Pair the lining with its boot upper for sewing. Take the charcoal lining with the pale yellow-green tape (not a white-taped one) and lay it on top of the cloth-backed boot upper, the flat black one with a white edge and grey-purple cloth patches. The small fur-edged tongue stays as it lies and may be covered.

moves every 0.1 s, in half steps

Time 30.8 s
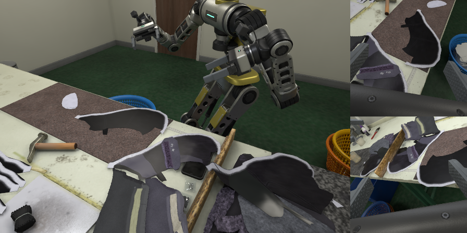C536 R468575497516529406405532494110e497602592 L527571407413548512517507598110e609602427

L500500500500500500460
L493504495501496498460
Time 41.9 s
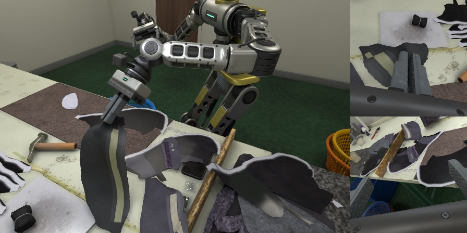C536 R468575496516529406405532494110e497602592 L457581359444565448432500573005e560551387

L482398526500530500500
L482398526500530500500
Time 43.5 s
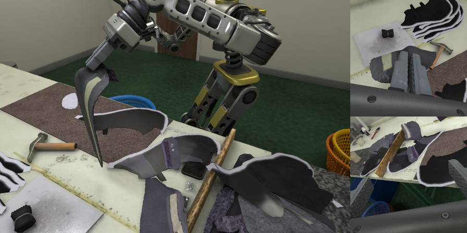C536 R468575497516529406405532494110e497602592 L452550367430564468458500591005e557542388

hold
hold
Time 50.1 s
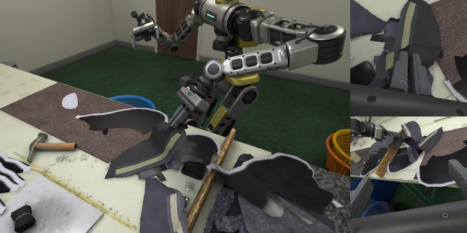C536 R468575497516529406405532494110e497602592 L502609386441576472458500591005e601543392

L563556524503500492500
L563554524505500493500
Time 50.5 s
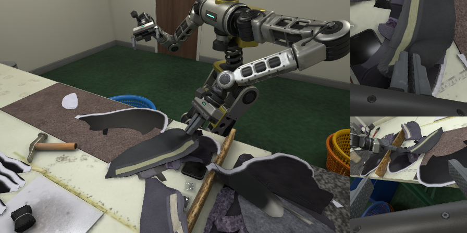C536 R468575497516529406405532494110e497602592 L516621391444579474458500591005e607541394

L546546517502500494500
L536542515503500495500
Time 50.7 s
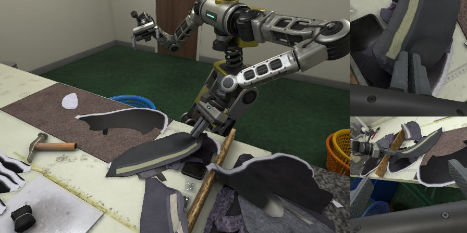C536 R468575497516529406405532494110e497602592 L520626393446580475458500591005e608541395

L528540512503500495500
L523534509
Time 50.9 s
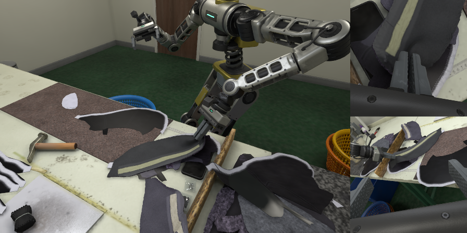C536 R468575497516529406405532494110e497602592 L523630394447581476458500591005e608541395

L520528506501500496500e511518502
L511516505e511522505
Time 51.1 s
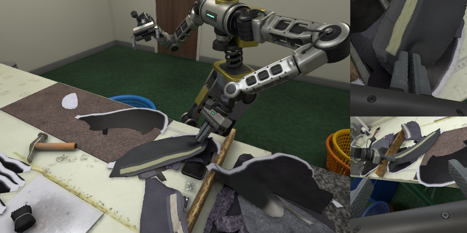C536 R468575497516529406405532494110e497602592 L525633395448582476458500591005e608543395

Le503508502
hold
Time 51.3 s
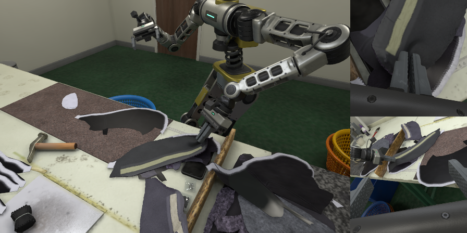C536 R468575497516529406405532494110e497602592 L525633395448582476458500591005e609544395

L500500500
L500500500500500500540
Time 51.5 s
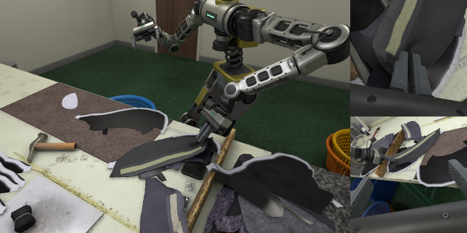C536 R468575497516529406405532494110e497602592 L525633395448582476458500591005e609544395

L500500500500500500540
L500500500500500500540
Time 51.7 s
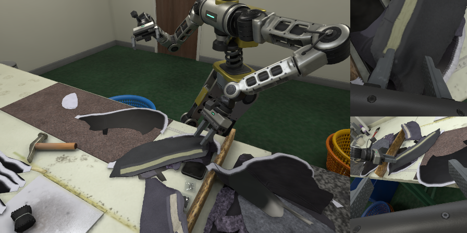C536 R468575497516529406405532494110e497602592 L525633395448582476458500591040e609544395

L500500500500500500515
hold
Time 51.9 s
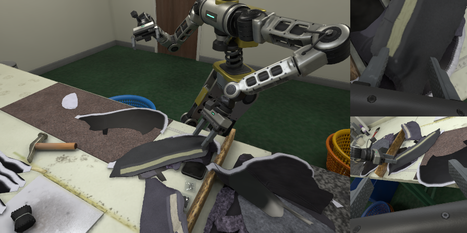C536 R468575497516529406405532494110e497602592 L525633395448582476458500591055e609544395

hold
hold
L497484498499500502500
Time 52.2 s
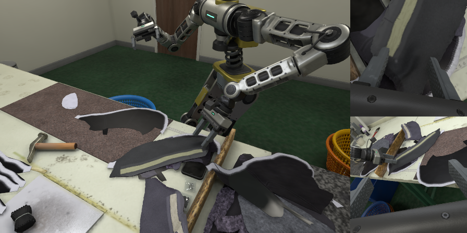C536 R468575497516529406405532494110e497602592 L525633395448582476458500591055e609544395

L489464495
L476440489498496506500
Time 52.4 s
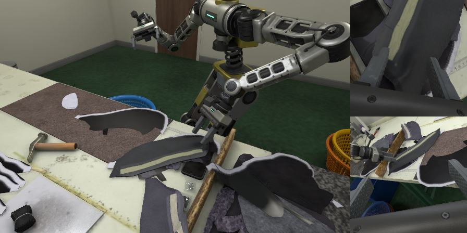C536 R468575497516529406405532494110e497602592 L523628394447581475458500591055e610543396

L463422484496494509500
L448416476493492510500
